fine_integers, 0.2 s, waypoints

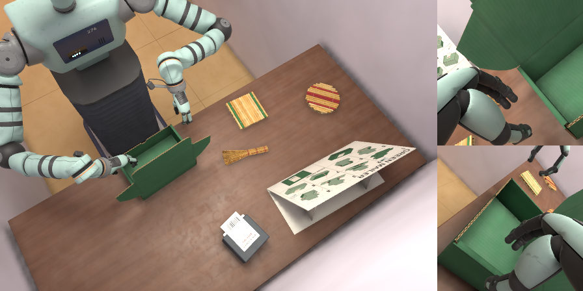R 482 -110 892, 0 0 -100, 3 100 0, 50, tips 12 8 104, 18 71 106, 3 71 105. L 438 154 926, 0 -14 -99, -100 -5 0, 33, tips 12 -16 104, 18 -62 105, 4 -62 105. Base. Camera 959 -75 2051, -29 23 -93, 56 83 3
48221,-10995,89182,509,31398,-1,4964,1217,844,10425,1793,7070,10552,322,7067,10505,43845,15395,92649,22018,-20938,1496,3333,1242,-1634,10441,1786,-6220,10529,358,-6234,10526,0,0,0

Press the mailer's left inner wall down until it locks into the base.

48390,-8431,89429,233,31218,50,3937,1317,1444,10425,1793,6570,10552,322,6567,10505,43853,15370,92643,22007,-20941,1489,3352,1255,-1608,10443,1784,-6227,10527,361,-6241,10522,3,-4,2
